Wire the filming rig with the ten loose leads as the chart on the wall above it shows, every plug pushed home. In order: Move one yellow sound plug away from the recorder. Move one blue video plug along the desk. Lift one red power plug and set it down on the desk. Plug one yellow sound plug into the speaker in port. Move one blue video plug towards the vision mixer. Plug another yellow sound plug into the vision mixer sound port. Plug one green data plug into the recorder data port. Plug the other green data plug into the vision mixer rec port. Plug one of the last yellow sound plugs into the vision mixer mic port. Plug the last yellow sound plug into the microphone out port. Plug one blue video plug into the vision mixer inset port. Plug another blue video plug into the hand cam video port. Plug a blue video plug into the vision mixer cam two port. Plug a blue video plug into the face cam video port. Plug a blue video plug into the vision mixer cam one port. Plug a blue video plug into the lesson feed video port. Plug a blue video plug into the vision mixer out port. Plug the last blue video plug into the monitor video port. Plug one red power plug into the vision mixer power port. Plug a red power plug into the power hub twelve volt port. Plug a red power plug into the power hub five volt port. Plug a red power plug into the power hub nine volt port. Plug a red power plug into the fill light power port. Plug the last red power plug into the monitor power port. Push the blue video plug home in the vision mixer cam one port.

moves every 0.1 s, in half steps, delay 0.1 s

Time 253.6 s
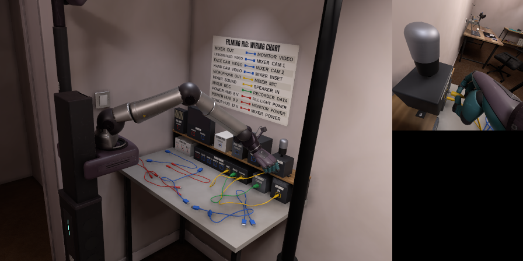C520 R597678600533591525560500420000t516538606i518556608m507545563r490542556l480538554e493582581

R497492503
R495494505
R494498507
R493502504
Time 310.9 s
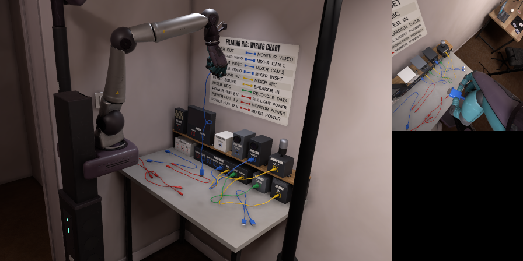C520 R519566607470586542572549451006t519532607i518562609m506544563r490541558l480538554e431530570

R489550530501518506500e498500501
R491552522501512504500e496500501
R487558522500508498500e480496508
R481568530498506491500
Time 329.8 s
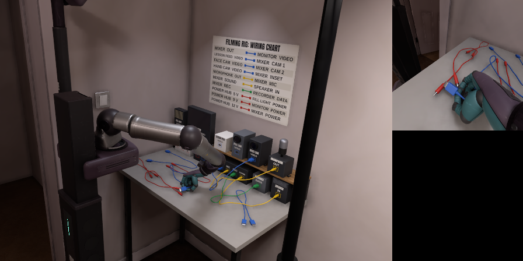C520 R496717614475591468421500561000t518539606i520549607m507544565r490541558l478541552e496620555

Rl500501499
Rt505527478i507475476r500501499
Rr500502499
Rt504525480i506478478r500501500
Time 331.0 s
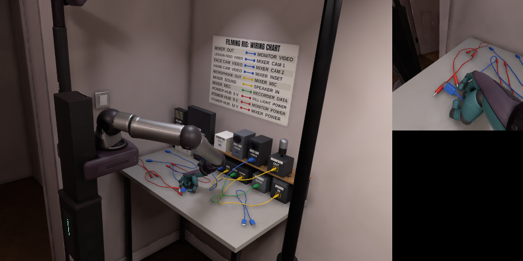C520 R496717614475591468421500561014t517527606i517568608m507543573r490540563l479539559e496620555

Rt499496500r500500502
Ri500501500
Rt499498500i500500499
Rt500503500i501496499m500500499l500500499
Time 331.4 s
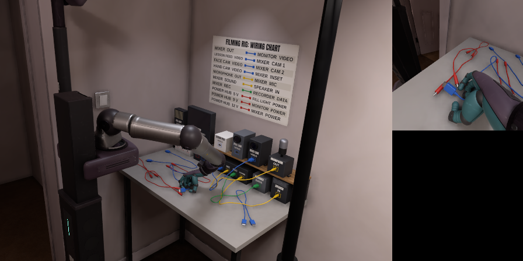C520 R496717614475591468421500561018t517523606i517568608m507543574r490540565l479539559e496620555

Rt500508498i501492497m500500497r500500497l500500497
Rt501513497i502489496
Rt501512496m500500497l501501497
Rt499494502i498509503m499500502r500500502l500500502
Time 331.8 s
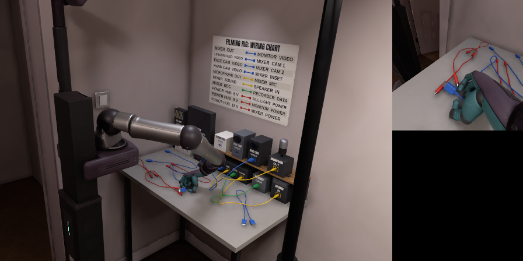C520 R496717614475591468421500561008t517530604i518561605m507543572r490540563l478539557e496620555

R496496499t499490503i498512504l500499503
R498488501m500500502
R503474503m500500501r500500501
R514460509499502498500
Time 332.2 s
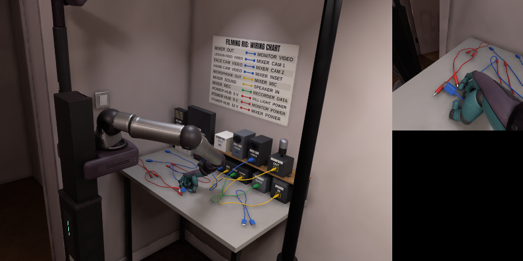C520 R496717614475591468421500561016t517525606i517569607m506543573r490540565l478539559e496620555

R525446516m500500501
R532444522
R533450524500500500500
R526462519
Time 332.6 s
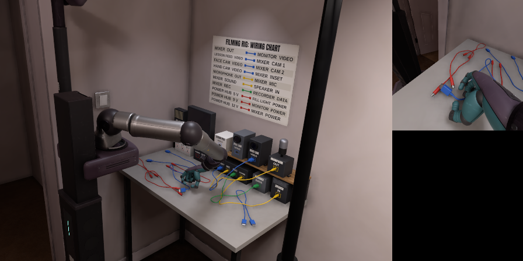C520 R499710616476591468421501562018t517524606i517570608m506543574r490540566l478539559e497615556

R516478512
hold
R501496502
hold
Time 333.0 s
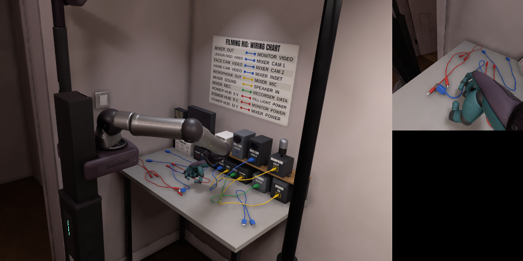C520 R502706618475591468421500561018t517524606i517570608m506543574r490540566l478539559e497614559

hold
hold
R499500498505500503500
R501500494511500507500
R505502489522502513500
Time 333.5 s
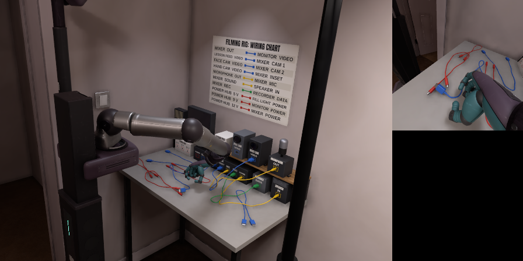C520 R503706619475591468421500561018t517524606i517570608m506543574r490540566l478539559e497614559

R508502485530502521500
R510504482537500527500e487570468
R510504482538500530500e487574476
R509504486533500526500
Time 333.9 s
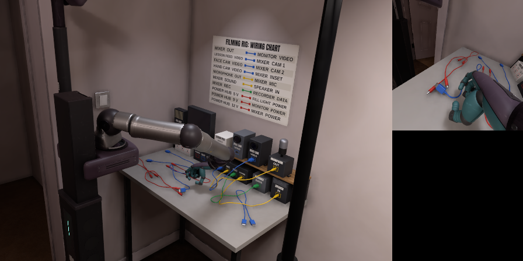C520 R503706617466592480422484561018t517524606i517570608m506543574r490540566l478539559e496620555

R507504489526500520500
hold
hold
hold
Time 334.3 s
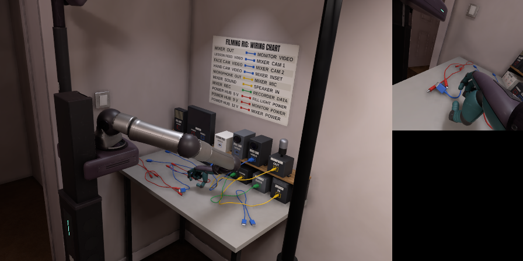C520 R505707616455589495425466557018t517524606i517570608m506543574r490540566l478539559e495629553

hold
hold
R492502500494504499500
R482508500486512499500
R469516499472526497500
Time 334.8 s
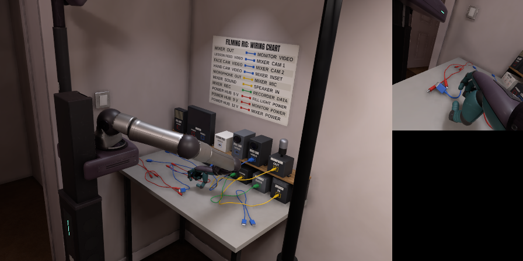C520 R504707616454589495426465558018t517524606i517570608m506543574r490540566l478539559e495629553

R457524498460536497500
R455530500457536498500
R457534498463532502500
R466532494475522502500
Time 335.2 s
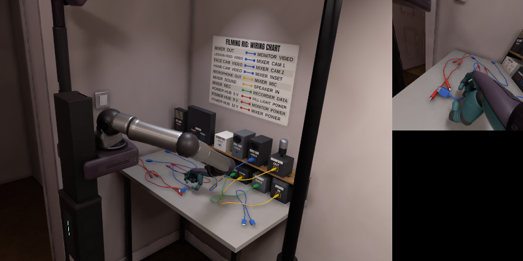C520 R499711615454587485437479575018t517524606i517570608m506543574r490540566l478539559e494626549

R472528489
R473518483
R474510480
R477504482
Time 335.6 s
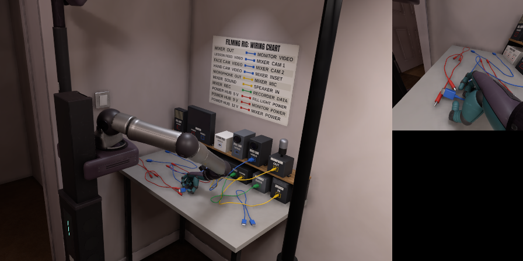C520 R494715614451585482443485581018t517524606i517570608m506543574r490540566l478539559e493625548

R483502486
hold
R493500496
hold
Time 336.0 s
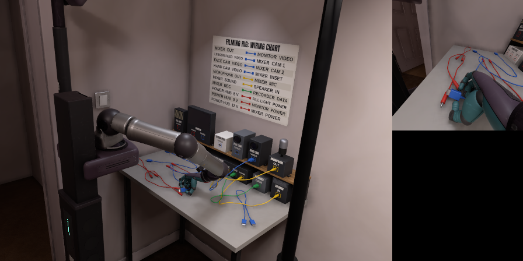C520 R492715611451585482443485581018t517524606i517570608m506543574r490540566l478539559e492625545

hold
hold
Rt500505500i500495500
hold
hold
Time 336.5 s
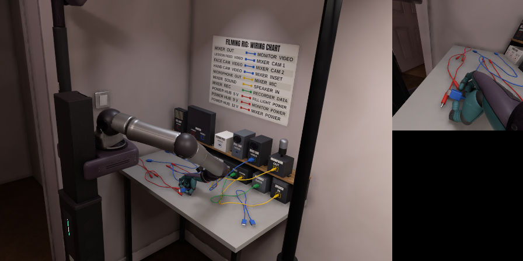C520 R492715611451585482443485581014t517526606i517568608m506543574r490540566l478539559e492625545

Ri501495500
Rt500501500i500495500
Rt501502500i501495500
Rt500503500i500495500
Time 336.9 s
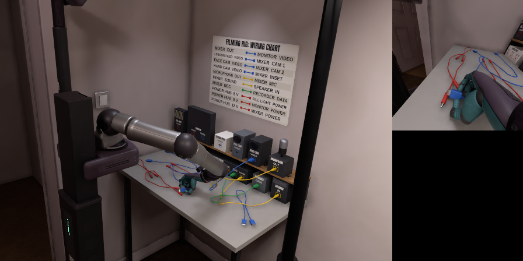C520 R492715611451585482443485581008t517529606i518562608m506543574r490540566l478539559e492625545

Rt500504500i500495500
Rt500504500i501495500
Rt500499499i500499499
Rt501510495i502490494m500500498r500500499l501501499
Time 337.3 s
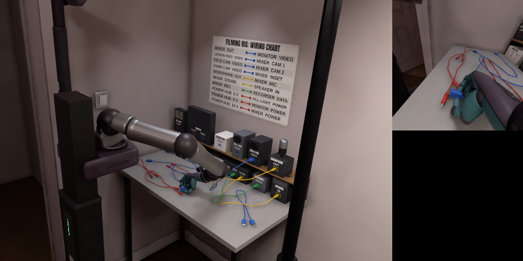C520 R492715611451585482443485581003t517532607i519557608m506543574r490540566l478539559e492625545

Rt503521487i504482486m500500497r500500497l501501498
Rt504527482i506477482m500500497l501500497
Rm500500497r500500497l500500497
Rt504528480i506475481m500500497r500500497
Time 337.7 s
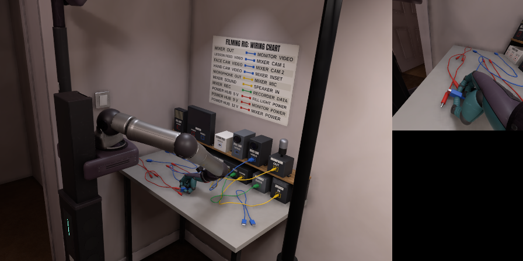C520 R492715611451585482443485581000t518534607i519556607m506543571r491540563l479539557e492625545

Rt503527479i506475480m500500497l500500498
Rm500500497r500500497l501501498
hold
Ri506474479m500500497r499501497l500501498
hold
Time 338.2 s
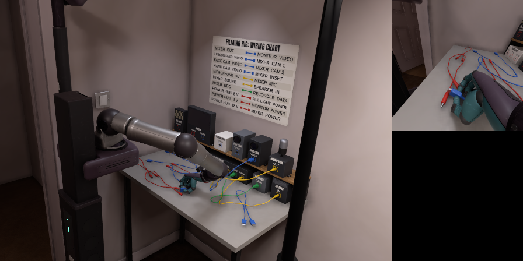C520 R492715611451585482443485581000t519535607i519557608m506543567r490540559l479540553e492625545

Rm500500497l500500498
Rt503526478r500501499l502497502
Rr500501499
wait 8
R499490498
R501482496499496498500e499492496
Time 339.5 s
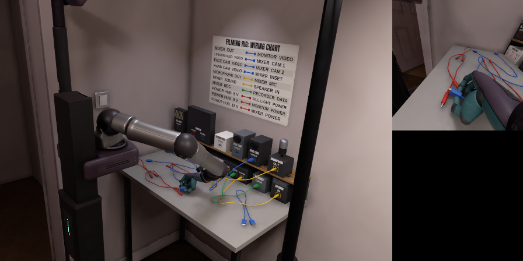C520 R492715611451585482443485581000t519536607i519557608m506543564r490542557l480538554e492625545

R510474484497484493500
R523472471497466487500
R538482453497446479500
R547498441498434473500
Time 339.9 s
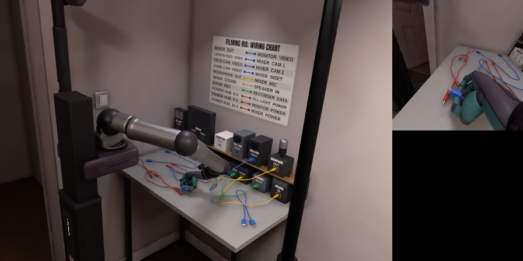C520 R494712608457587476434488575000t519536607i519557608m506543564r490542557l480538554e492622545

R544514443498438475500
R534522452499450479500
R521524470499468487500
R509520486
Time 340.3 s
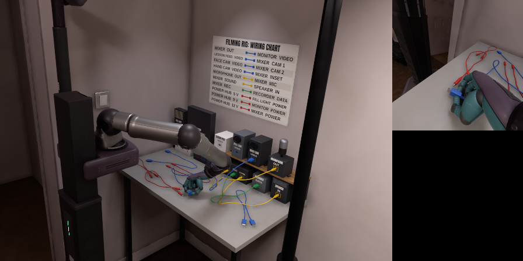C520 R501714600478591465414498551000t519536607i519557608m506543564r490542557l480538554e495617550

hold
hold
hold
hold
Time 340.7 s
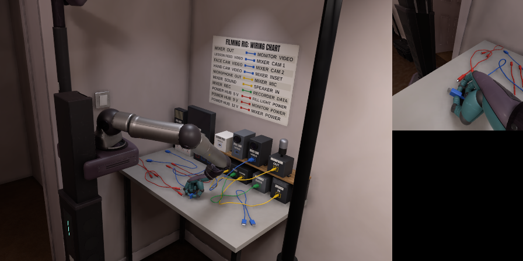C520 R502716599481591464411500547000t519536607i519557608m506543564r490542557l480538554e495618552

Rt502521484i504479485l499500500
Rt500508496i501492496l499500500
Rt500499500i500501500l501500500
Rt500497500i500503500l501500500
Rt501495500i500506500
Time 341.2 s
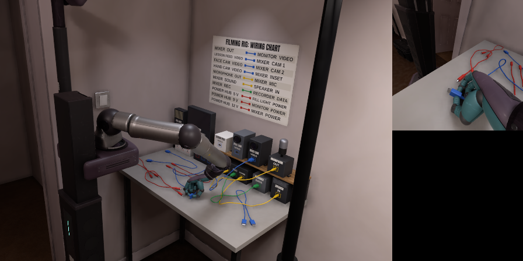C520 R502716599481591464412500547000t519535607i518557608m506543564r490542557l479538554e495618552

Rt499488499i498513499m500500505r500498503l500500502
Rt499491500i499510500m500500506r500499506l500501504
Rt498495500i499506500m500500508
Rt499500500m500500506r500500503
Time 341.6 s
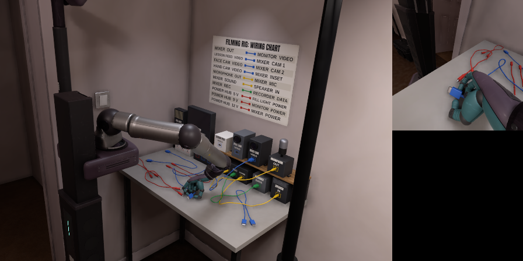C520 R502716599481591464412500547016t518525607i517568608m506543568r490540560l479538556e495618552

Rr500500502l500500501
Ri500499500r500500502l500500501
Rt500501500m500500501r500500502
Rr500500502l500501501
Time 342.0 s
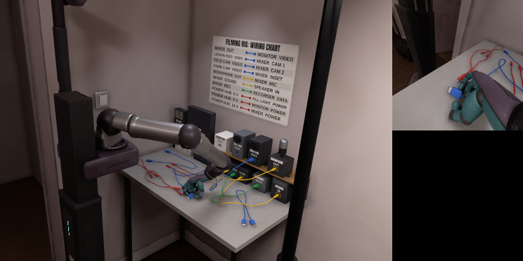C520 R502716599481591464412500547017t517525607i517569608m506543573r490540564l479538558e495618552

hold
hold
R498496500t500498500i500502500m500501501r500500501
R498490500
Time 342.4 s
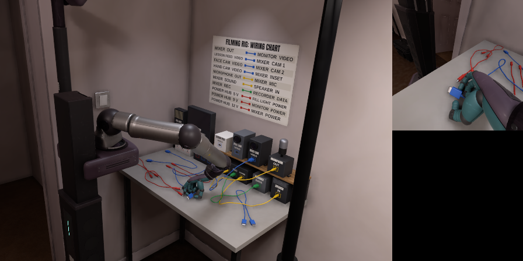C520 R502716599481591464412500547015t517525607i517568608m506543574r490540566l478539559e495618552

R501476502
R508464508e502486500
R518452519e503484507
R527448525
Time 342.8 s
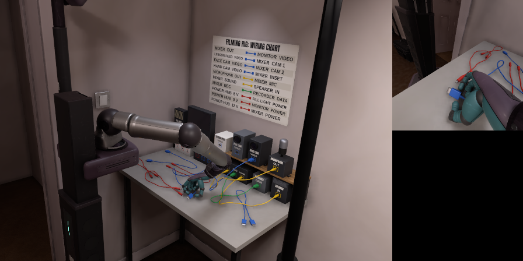C520 R503714599481591464412500547019t517524607i517570608m506544575r490540566l478539559e495616552

R530452530
R527462525
R518474519
hold
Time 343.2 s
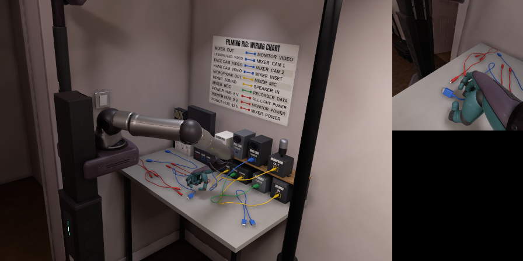C520 R507707603481591464412500547019t517524607i517570608m506544575r490540566l478539559e496614555

hold
hold
hold
R491504496500502500500
R484512490500506500500
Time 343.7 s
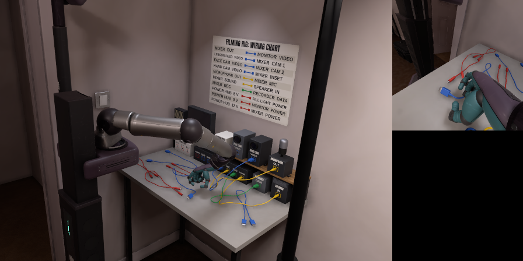C520 R509705604481591464412500547019t517524607i517570608m506544575r490540566l478539559e497613556

R472524481500510500500
R463534475500514500500
R461540474500514500500
R464544477500512500500
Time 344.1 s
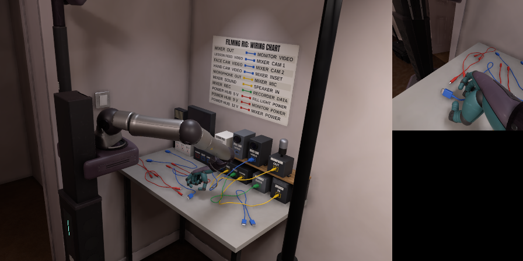C520 R506708602479591465414500550019t517523607i517570608m506544575r490540566l478539559e496614553

R475540484500508498500
R484536490
R493526496
R494518499500502500500
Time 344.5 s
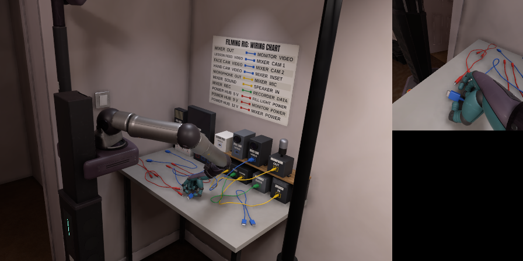C520 R501714599478591466416500555019t517523607i517570608m506544575r490540566l478539559e494616549

R498510501
hold
hold
R498500500
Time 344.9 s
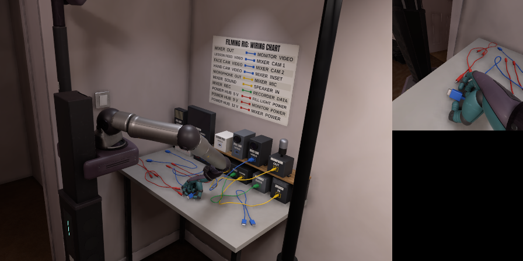C520 R501717599478591466417500555019t517523607i517570608m506544575r490540566l478539559e494618549

Rt499500500
hold
hold
Rt500505500i500495500
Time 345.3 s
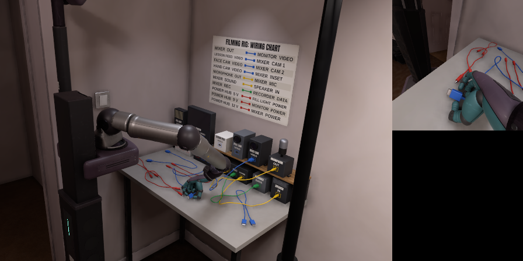C520 R501717599478591466417500556019t517524607i517570608m506544575r490540566l478539559e494618549

hold
R498502500i500495500
Ri501495500
Rt499497500i500495500
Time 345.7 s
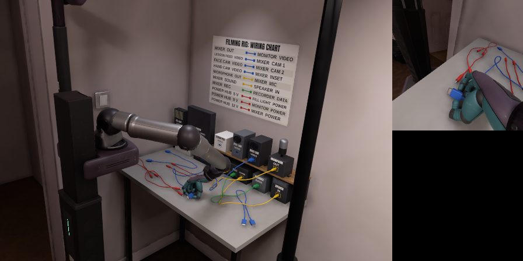C520 R501717599478591466417500556013t518527607i517566608m506544575r490540566l478539559e494618549

Ri500495500
Ri500495500
R498502500i500495500
R498504500i501495500
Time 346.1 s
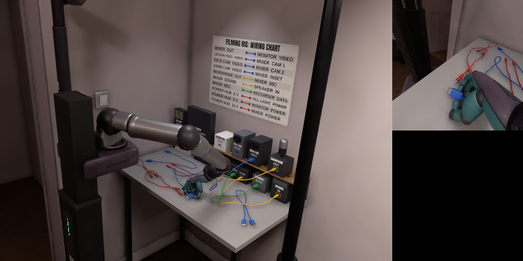C520 R501717599478591466417500556011t517526606i518560608m506544575r490540566l478539559e494618549

Ri501495500
Ri500495500
Ri500495500
R499502498i500496500
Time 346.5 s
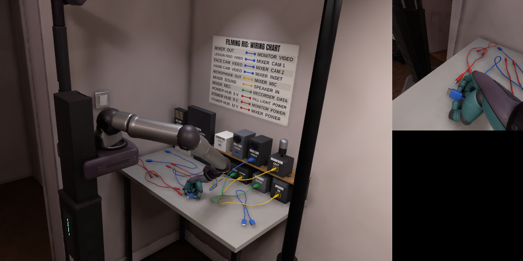C520 R501717599478591466417500556009t518525606i519554608m506544575r490540566l478539559e494618550

Ri501496499
Ri500498499
Rt500511497i502491494m500499498r500500498l501500499
Rt501522491i504482486m500500497r500500497l501500497
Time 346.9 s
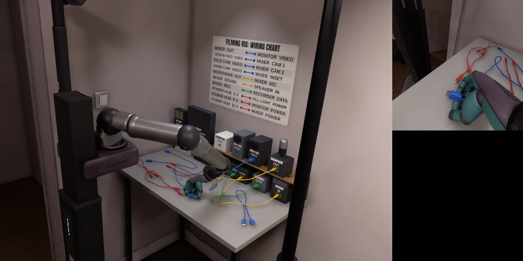C520 R501717599478591466417500556007t518525606i519550607m506544575r490540566l478539559e494618549

Rt503530485i506477479m500500497
R496504499m500500497r500500497l501500497
R494504501t503529481i507474475m500500497r500500497l501500498
Rm500500497l501500498
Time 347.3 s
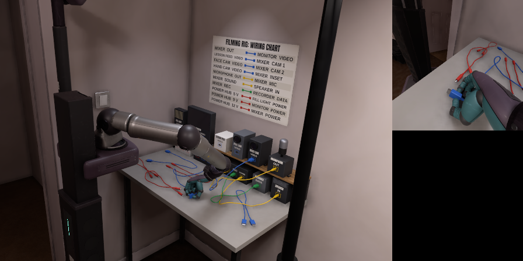C520 R502717599478591466417501556002t519531608i519551608m507544571r490540563l479539557e494618549

R494504501i507473473m500500497r500500497l500500498
hold
Rm500500497r500500497l500500498
hold
Rt502524481m500500497r500501498l500501498
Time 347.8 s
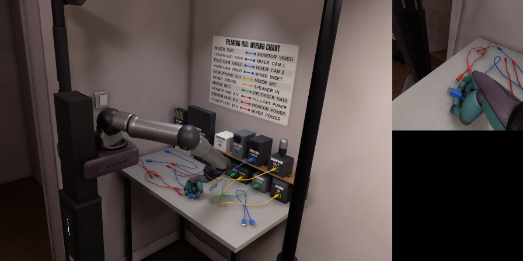C520 R501717599478591466417500556000t519534607i519553609m507544566r491540559l479539553e494618549

hold
Rm500500498l501499502
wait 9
R496496499
R499488498
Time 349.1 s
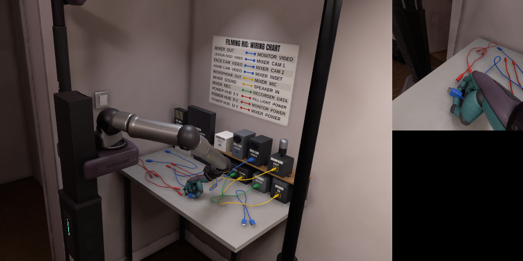C520 R501717599478591466417500556000t519534607i519553609m507544563r491541557l479538554e494618549

R509478486
R523472472
R541478456
R550492446
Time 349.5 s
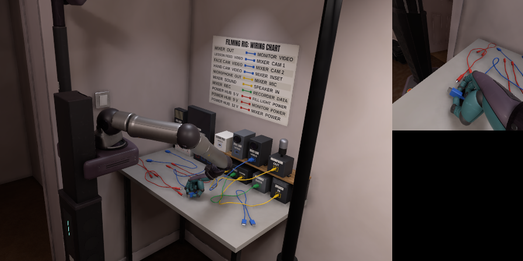C520 R503714597478591466417500556000t519534607i519554609m507544563r491541557l479538554e494616549

R547508449e499520496
R536518461
R520520476500498500500
R509516488
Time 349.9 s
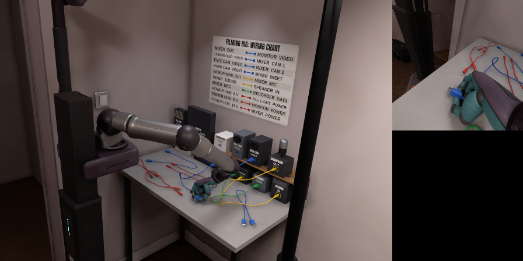C520 R510715590477591466417500556000t519534607i519554609m507544563r491541557l479538554e494617547

hold
R500506498
hold
hold
hold
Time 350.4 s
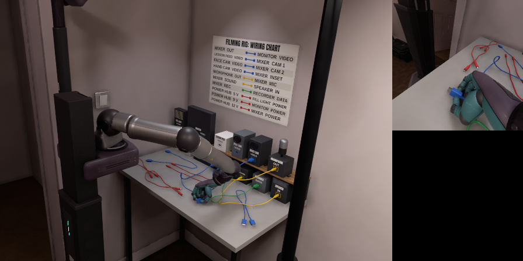C520 R511717588478591466416500555000t519534607i519554609m507544563r491541557l479538554e494619548

Rt501519487i505476481l500499500
Rt501507496i502490495l500499500
Rt500499500i500501500l500501500
Rt500497500i499503500l500501500
Rt500495501i499505500
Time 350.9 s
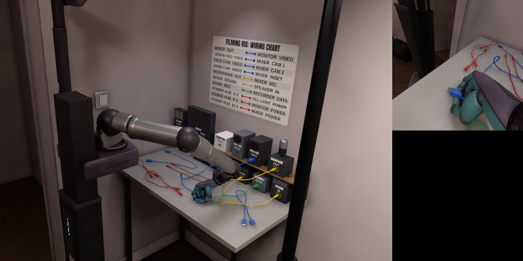C520 R511717589478591466416500555001t519533608i519554609m507544563r491541557l479538554e494619548

Rt498487500i498516499m500499505r500499502l500500502
R496500501t497487499i498517499m500499507r500499506
Rt496488498i498516498m499500508l500501504
Rm499501506
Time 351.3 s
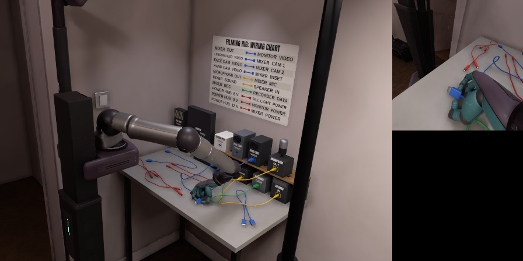C520 R511717588478591466416500555017t518523607i517568608m507543568r491540560l479539555e494619548

Rt499502499i500497499r499501504l500500503
Rt501514497i502485496m501500500r499501501l501500500
Rt502525492i504476490m500500497r500501498l501500498
Rt503529488i505475486m500500497r500500497
